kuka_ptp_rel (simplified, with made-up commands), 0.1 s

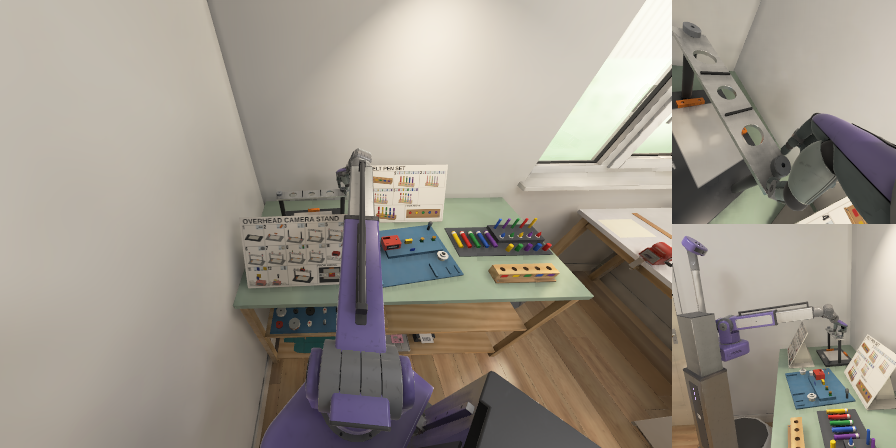R joints 53 95 225 22 -65 -37, 582 -585 1047, 0 0 -100, 94 -34 0, 17, tips 15 20 122, 15 73 122, 7 33 77, -8 28 71, -17 30 62. Torso joints 683. Base. Head -49 44. Camera 10 107 1668, 48 -54 -69, -75 -66 0

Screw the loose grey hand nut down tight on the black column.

PTP_REL {A1 0.08, A2 0.00, A3 0.1, A4 0.04, A5 -0.03, A6 -0.08}
GRIP(18.5)
SET_middle({middle_x 0.1, middle_y 0.1, middle_z 3.3})
SET_ring({ring_x -0.1, ring_y 0.1, ring_z 1.1})
SET_little({little_x -0.5, little_y 0.4, little_z 2.6})
